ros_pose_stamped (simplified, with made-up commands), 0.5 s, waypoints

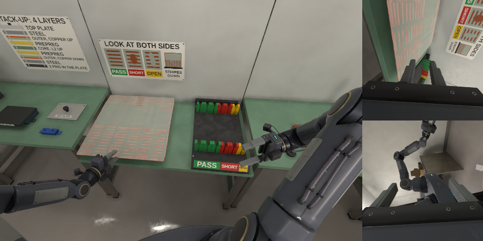R 322 -318 378, -3 98 -18, -2 -18 -98, 110. L 578 186 173, 78 -52 -36, 36 -10 93, 30. Base. Head -14 47. Camera 51 -19 923, 66 -16 -73, -24 -97 0
right_pose: {position: {x: 0.3217, y: -0.3185, z: 0.3785}, orientation: {x: -0.768, y: -0.001, z: 0.018, w: 0.640}}
right_gripper: {position: 0.1100}
left_pose: {position: {x: 0.5779, y: 0.1864, z: 0.1728}, orientation: {x: 0.702, y: 0.432, z: 0.238, w: 0.514}}
left_gripper: {position: 0.0299}
base: {forward: 0.0000, left: 0.0000, turn_left: 0.000}
head: {pan: -0.242, tilt: 0.819}

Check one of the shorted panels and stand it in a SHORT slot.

right_pose: {position: {x: 0.3150, y: -0.3241, z: 0.3657}, orientation: {x: -0.733, y: 0.037, z: -0.044, w: 0.678}}
left_pose: {position: {x: 0.5712, y: 0.2102, z: 0.1072}, orientation: {x: 0.592, y: 0.412, z: 0.387, w: 0.574}}
head: {pan: -0.241, tilt: 0.818}
